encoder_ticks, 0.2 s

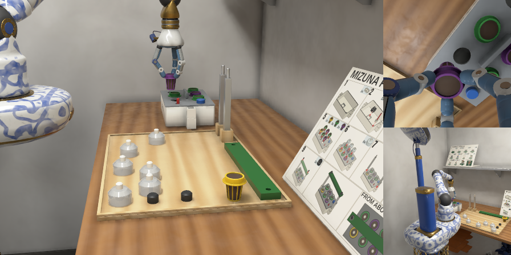R joints -60 54 -50 77 41 68 0, 529 293 177, 0 -1 -100, 99 12 0, 36, tips 0 -25 146, 23 14 146, -22 13 146. Torso joints 585. Base. Camera 388 -1112 394, 14 95 -28, 99 -15 0
1361,2658,1483,2929,2516,2820,2048,36,0,-25,146,23,14,146,-22,13,146,585,0,0,2048

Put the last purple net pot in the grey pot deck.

1384,2700,1497,2852,2527,2835,2077,21,0,-16,142,9,6,140,-8,5,140,585,0,0,2048
